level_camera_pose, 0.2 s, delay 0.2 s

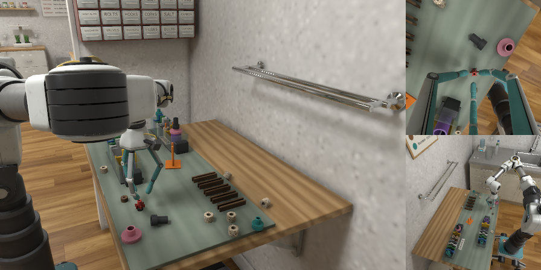R -179 478 746, -1 100 0, -93 0 -37, 31, tips 0 -22 200, 19 11 200, -19 11 200. Base. Camera 1332, 0 38 93, 100 0 0
R455620437499600500407500463031t500500500i500500500m500500500 B500500500

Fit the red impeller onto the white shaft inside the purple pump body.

R455621436500600500407500463031
